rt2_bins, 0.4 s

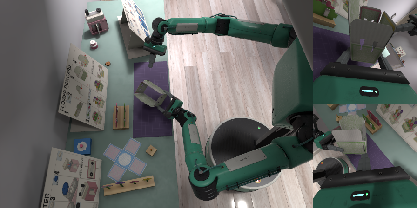R 757 -91 1015, 13 60 -79, 98 -21 0, 0. L 669 36 899, 79 -57 -21, -36 -72 59, 81. Base. Camera 535 608 1989, 13 -44 -89, -97 -23 -2

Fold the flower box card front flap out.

0 108 189 125 109 133 129 254 120 164 120 179 108 111 80 128 128 128
